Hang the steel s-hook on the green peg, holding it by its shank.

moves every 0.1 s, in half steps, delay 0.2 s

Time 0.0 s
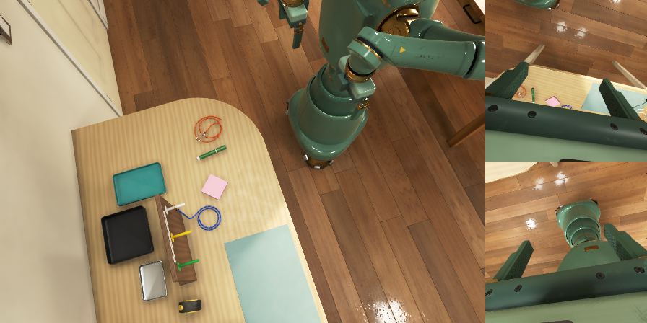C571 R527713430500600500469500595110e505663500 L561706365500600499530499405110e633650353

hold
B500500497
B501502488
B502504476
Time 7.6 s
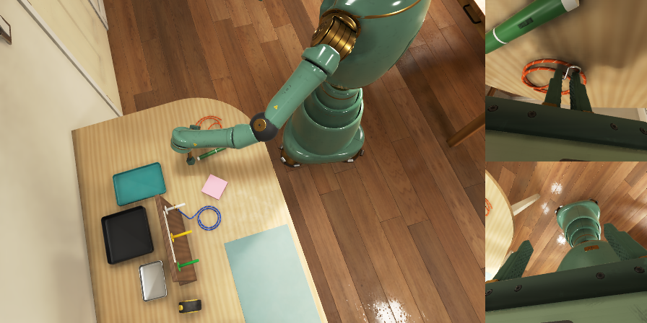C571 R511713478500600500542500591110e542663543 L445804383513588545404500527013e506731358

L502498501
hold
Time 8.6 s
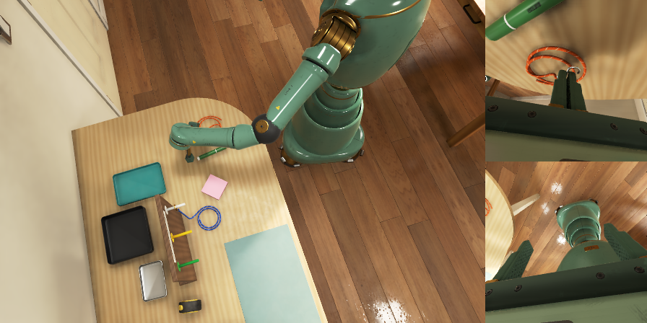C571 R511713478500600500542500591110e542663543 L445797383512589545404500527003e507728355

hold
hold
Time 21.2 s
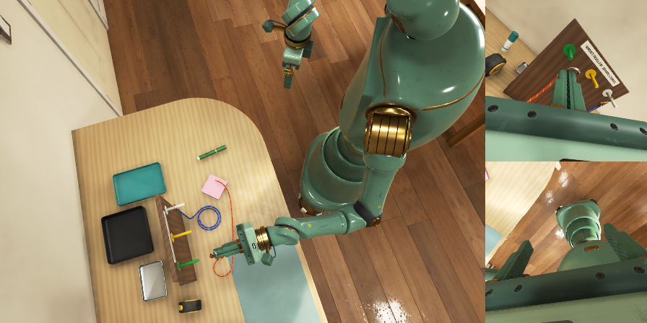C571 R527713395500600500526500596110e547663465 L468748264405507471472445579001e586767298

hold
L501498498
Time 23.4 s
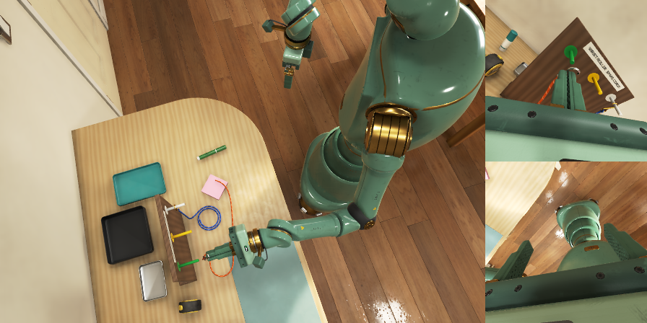C571 R528713395500600500526500596110e547663465 L462748262405509471471444578001e581766295

hold
hold
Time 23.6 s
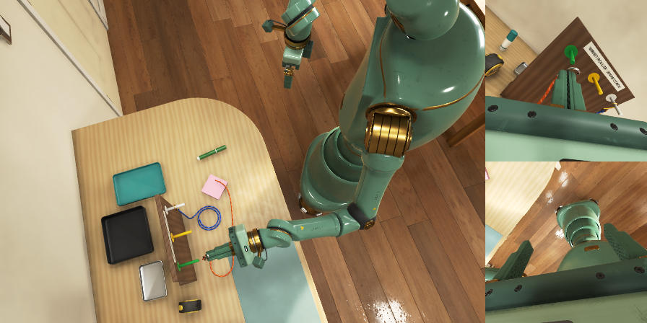C571 R527713395500600500526500596110e547663465 L462748262405509471471444578001e581766296

L498500499
L494500498
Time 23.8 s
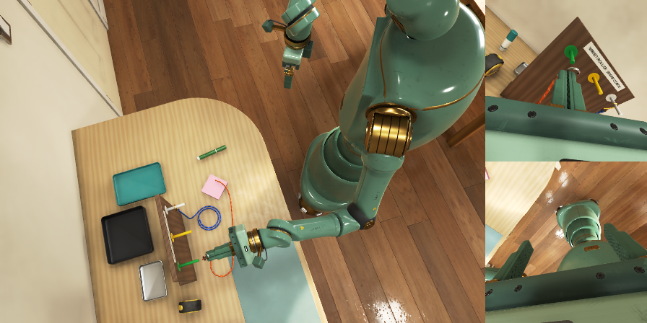C571 R528713395500600500526500596110e547663465 L462748262405509471471444578001e581766296

L490500497
L490498497
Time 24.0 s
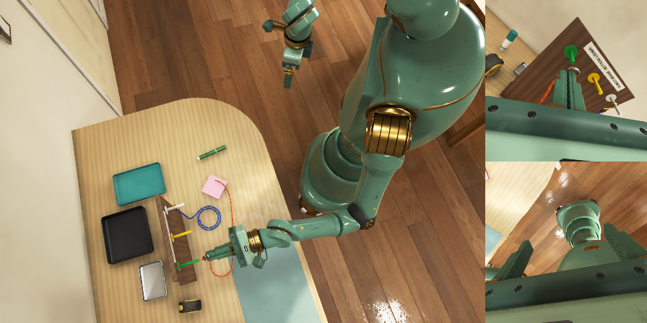C571 R528713395500600500526500596110e547663465 L462748262405509471471444578001e581766295

L490498497
L491500498
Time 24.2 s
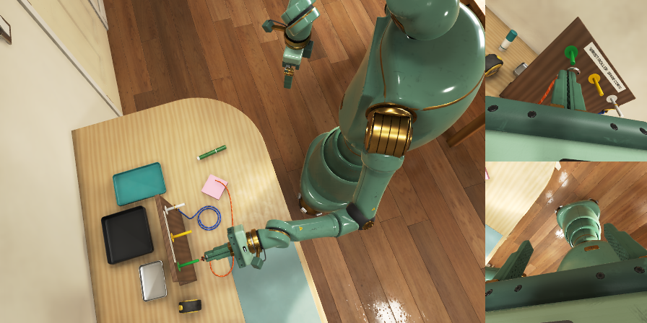C571 R528713395500600500526500596110e547663465 L461748262405509471471444578001e580766295

L490500497
L490500497
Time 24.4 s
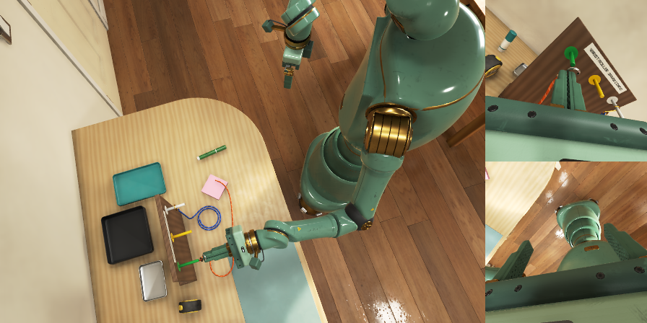C571 R527713395500600500526500596110e547663465 L460748261405509471471444578001e579765295

L490500497
L491500498
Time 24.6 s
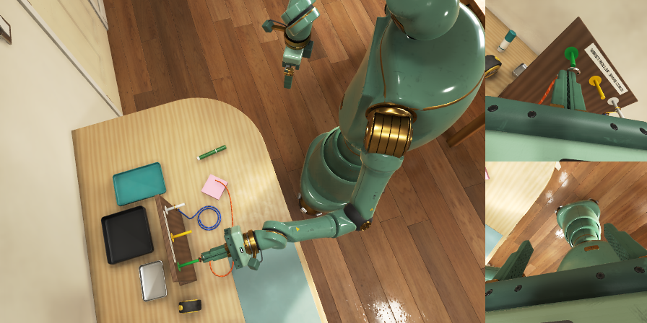C571 R528713395500600500526500596110e547663465 L459749261405509471471444578001e578765295

L493498497
L491498495
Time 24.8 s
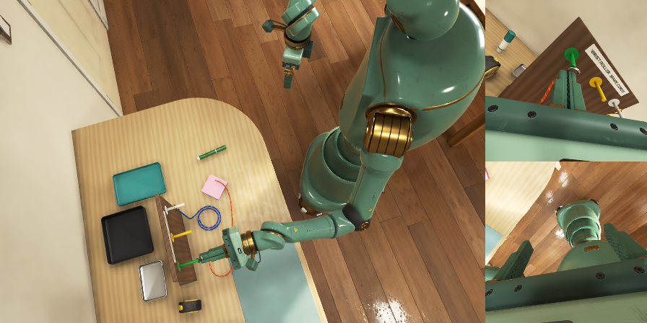C571 R527713395500600500526500596110e547663465 L457749261405509471471444578001e577765294

L490500497
L490500497
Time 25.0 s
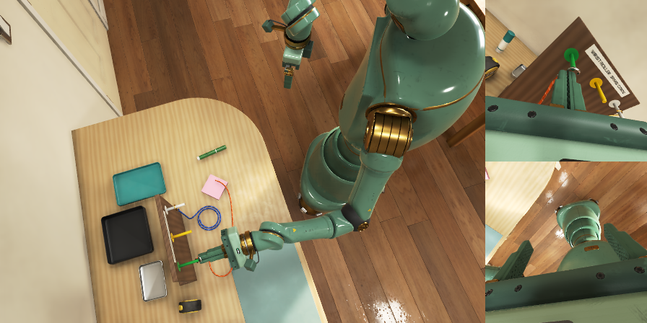C571 R528713395500600500526500596110e547663465 L456749260405509471471444578001e576764294

L490500497
L488502498
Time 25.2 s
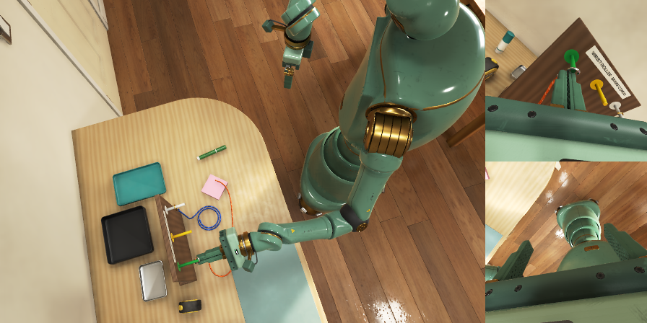C571 R528713395500600500526500596110e547663465 L455749260405509471471444578001e575764294

L488502498e489498501
L488502498e489498501
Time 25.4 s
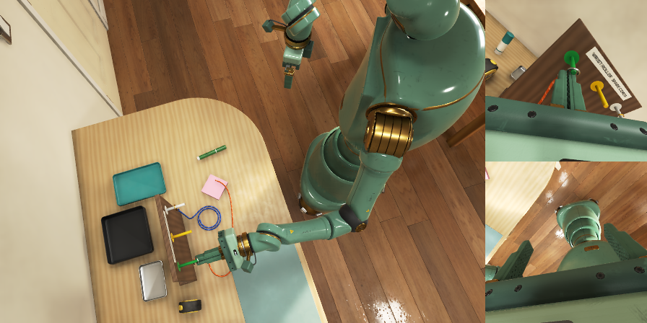C571 R528712395500600500526500596110e547663465 L454749259405509471471444578001e574764293

L490502497e490498500
L491504498e490498500
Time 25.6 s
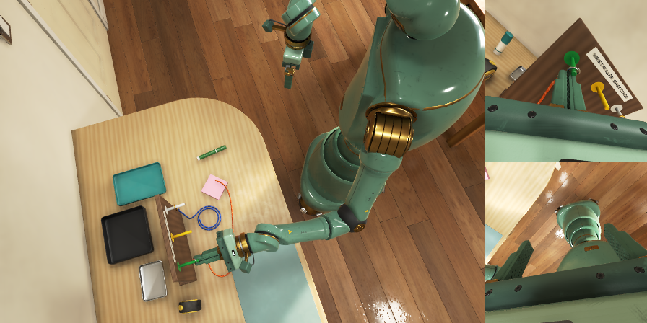C571 R528713395500600500526500596110e547663465 L453749259405509471471444578001e573764293

L491504498e493498499
L500500500
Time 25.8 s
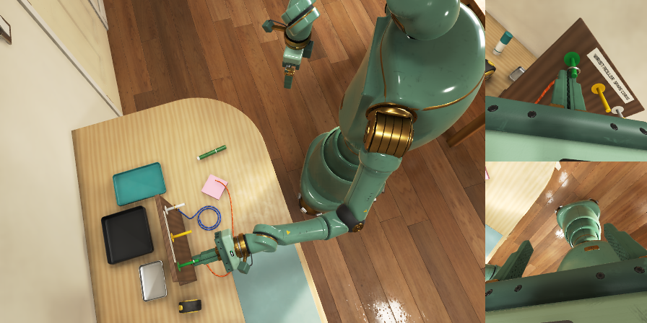C571 R528713395500600500526500596110e547663465 L452749259405509471471444578001e572763293

hold
hold
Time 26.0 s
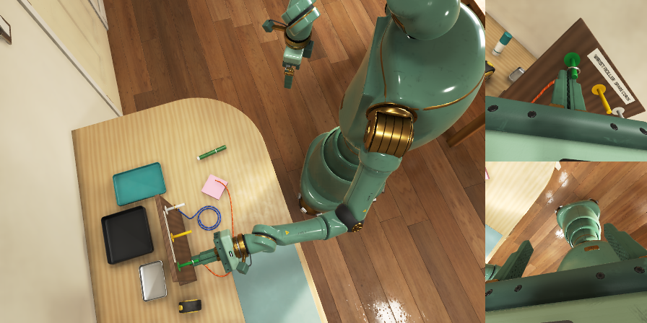C571 R528712395500600500526500596110e547663465 L451749259405508471471444578001e571763293

hold
hold
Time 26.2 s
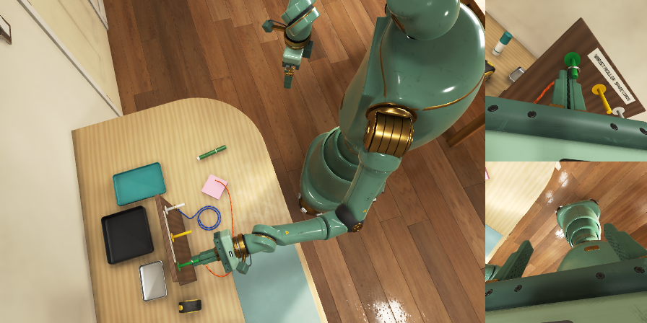C571 R527713395500600500526500596110e547663465 L451749259405509471471444578001e571763293

hold
hold
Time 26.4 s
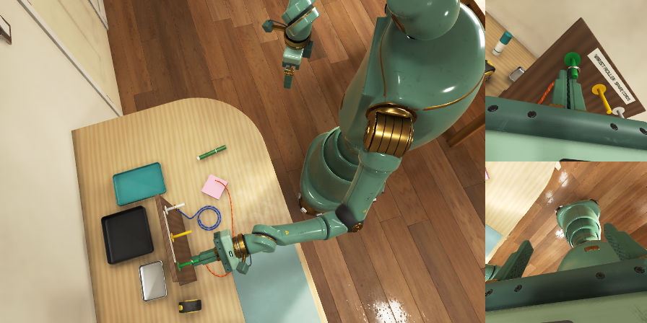C571 R528713395500600500526500596110e547663465 L451749259405509471471444578001e571763293

hold
hold
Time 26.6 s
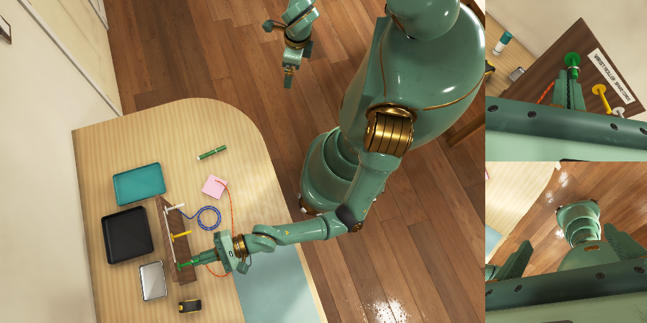C571 R528713395500600500526500596110e547663465 L451749259405509471471444578001e571763293

hold
hold
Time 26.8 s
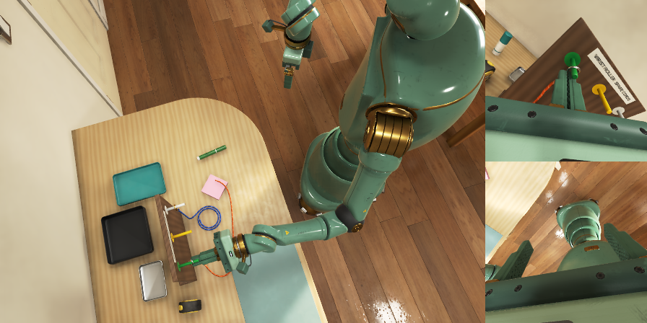C571 R528713395500600500526500596110e547663465 L451749259405509471471444578001e571763293

hold
hold
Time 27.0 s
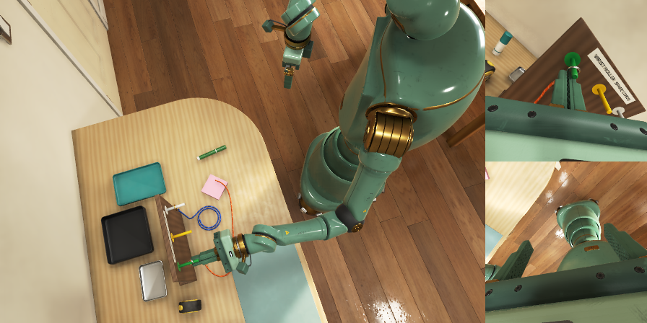C571 R528713395500600500526500596110e547663465 L451749259405509471471444578001e571763293

hold
hold
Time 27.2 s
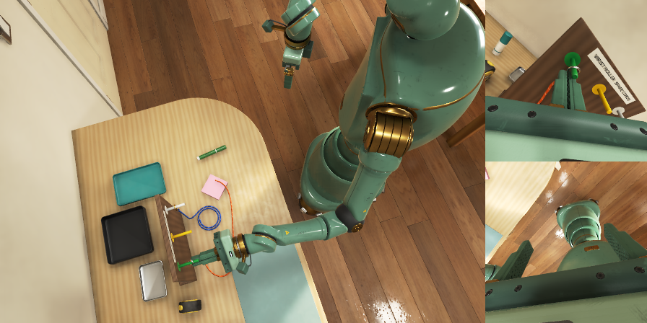C571 R528713395500600500526500596110e547663465 L451749259405509471471444578001e571763293

hold
hold
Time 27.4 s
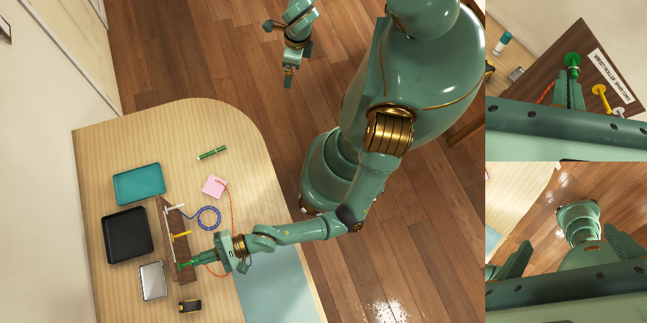C571 R528713395500600500526500596110e547663465 L451749259405509471471444578001e571763293

L502500501500500500517
hold
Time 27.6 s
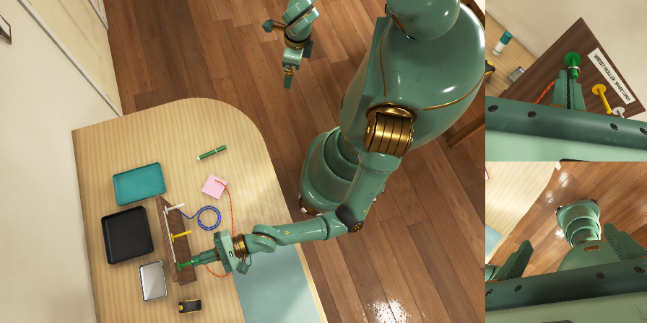C571 R528713395500600500526500596110e547663465 L451749259405509471471444578001e571763293

hold
hold
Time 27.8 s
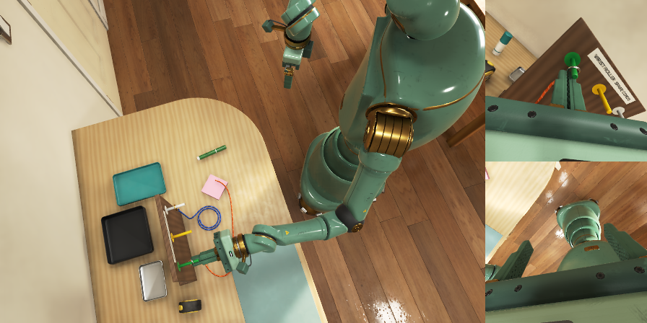C571 R528713395500600500526500596110e547663465 L452749259405509471471444578016e571763293

L502500501500500500532
L509502505
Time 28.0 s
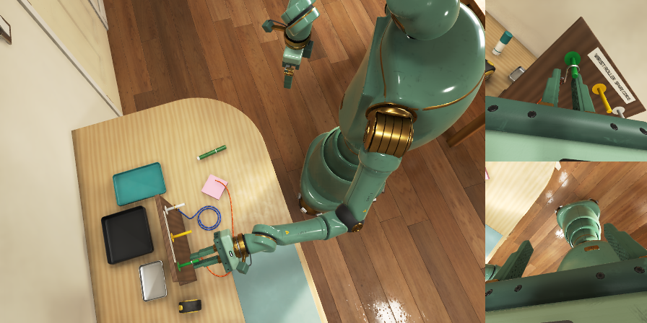C571 R527713395500600500526500596110e547663465 L452749259405509471471444578018e571763293

L521502509
L539500516
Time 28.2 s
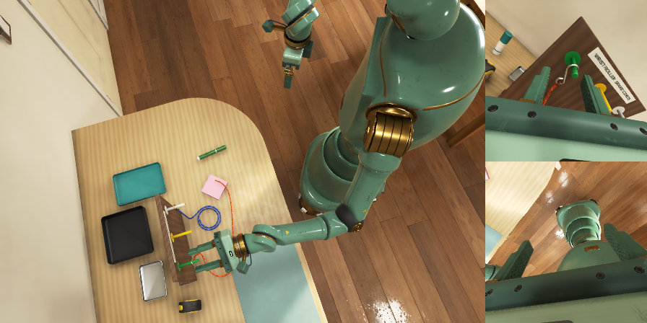C571 R527713395500600500526500596110e547663465 L452750259405509471471444578050e571763293

L559498522
L578496527
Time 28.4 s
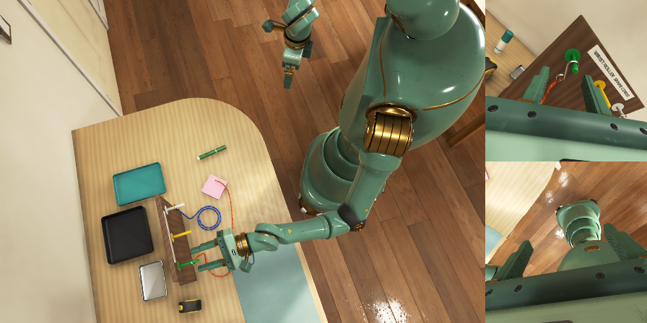C571 R527713395500600500526500596110e547663465 L454750260405509471471444578050e573764294

L585494528e580510521
L574494523e569506520
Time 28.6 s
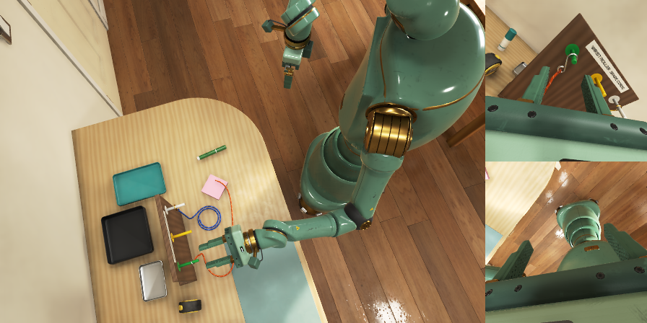C571 R527713395501600500526500596110e547663465 L461750263405509471471444578050e579765295

L553494517e550502515
L527496509e526500506
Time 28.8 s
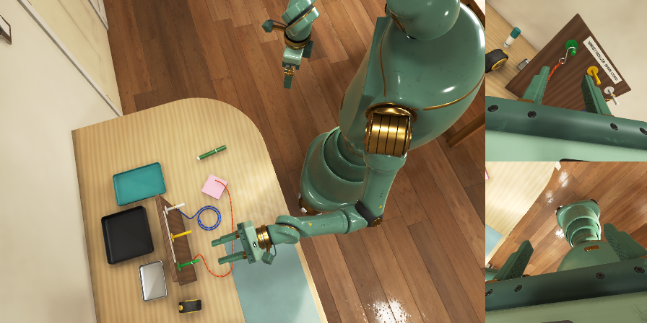C571 R528712395501600500526500596110e547663465 L470749266405509471471444578050e587767298

Le507500501
hold
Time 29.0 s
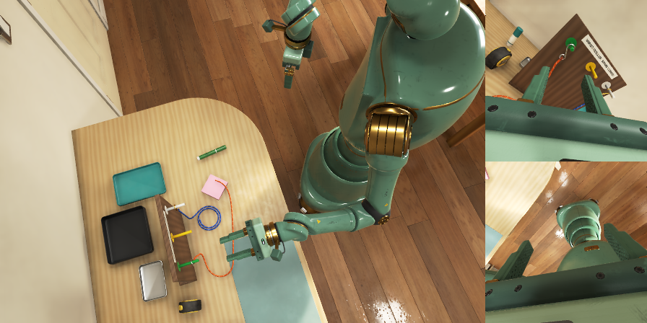C571 R528713395501600500526500596110e547663465 L475749267405509471471444578050e593767299

hold
hold
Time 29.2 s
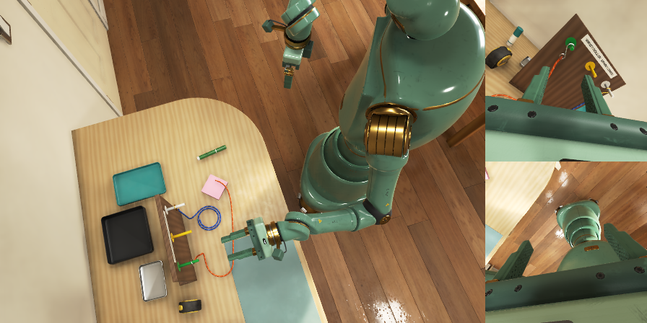C571 R528713395500600500526500596110e547663465 L475749267405509471471444578050e594767299

hold
hold
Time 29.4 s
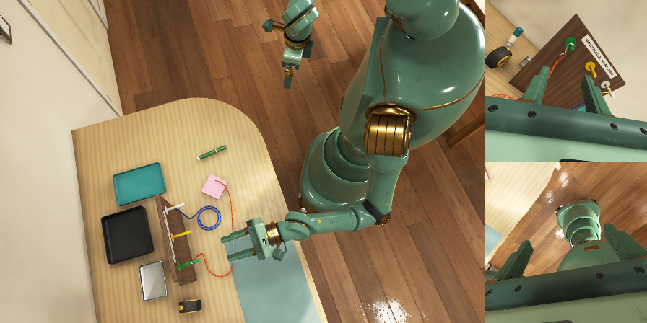C571 R528713395500600500526500596110e547663465 L475749267405509471471444578050e594767299

hold
hold
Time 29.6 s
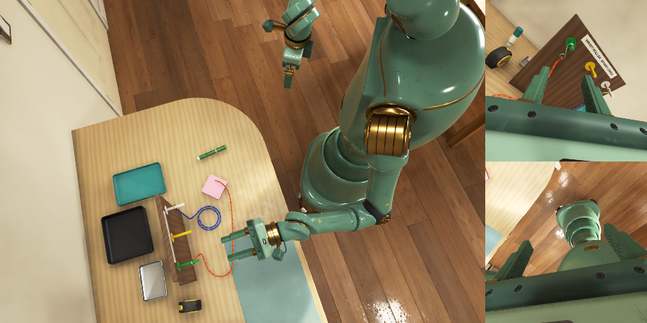C571 R528713395500600500526500596110e547663465 L475749267405509471471444578050e594767299

hold
hold
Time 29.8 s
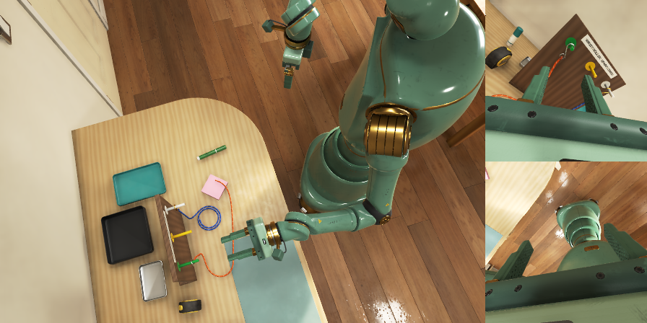C571 R528713395500600500526500596110e547663465 L475749267405509471471444578050e594767299

hold
hold
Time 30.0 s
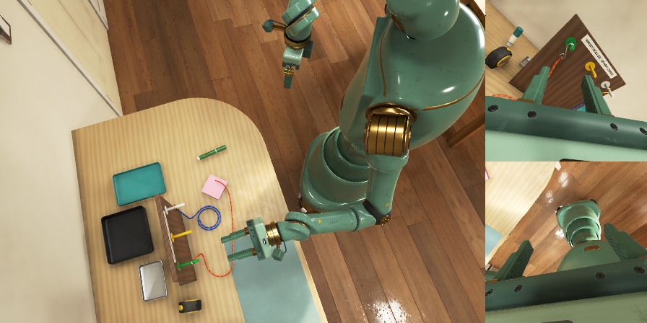C571 R528713395500600500526500596110e547663465 L475749267405509471471444578050e594767299

hold
hold
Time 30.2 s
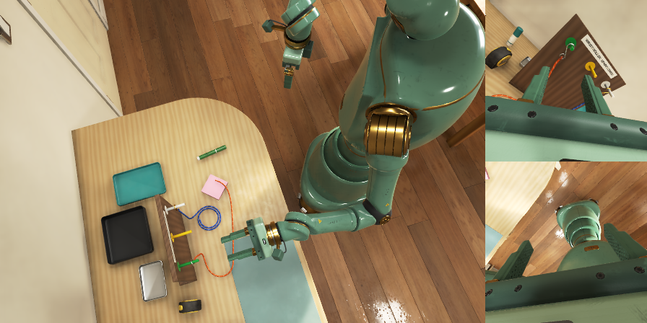C571 R528713395500600500526500596110e547663465 L475749267405509471471444578050e594767299

done
